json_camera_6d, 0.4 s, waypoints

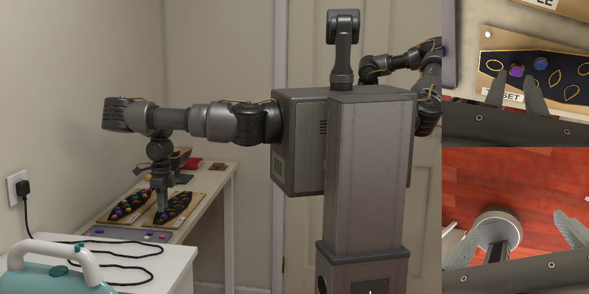R 558 -25 1927, 1 97 24, 98 -6 18, 110. L -203 209 1734, 2 97 25, 23 -24 94, 27. Base. Camera 679, -2 -97 -24
{"right": {"position": [0.558, -0.025, 1.927], "rotation": [-0.192, -0.237, 0.952, 0.981, -0.061, 0.183], "gripper": 0.110}, "left": {"position": [-0.203, 0.209, 1.734], "rotation": [-0.974, -0.038, 0.225, 0.227, -0.243, 0.943], "gripper": 0.027}, "base": [0.000, 0.000, 0.000]}

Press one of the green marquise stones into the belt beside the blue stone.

{"right": {"position": [0.559, -0.025, 1.927], "rotation": [-0.192, -0.237, 0.952, 0.981, -0.061, 0.183], "gripper": 0.110}, "left": {"position": [-0.205, 0.216, 1.682], "rotation": [-0.970, -0.043, 0.240, 0.243, -0.242, 0.939], "gripper": 0.027}, "base": [0.000, 0.000, 0.000]}
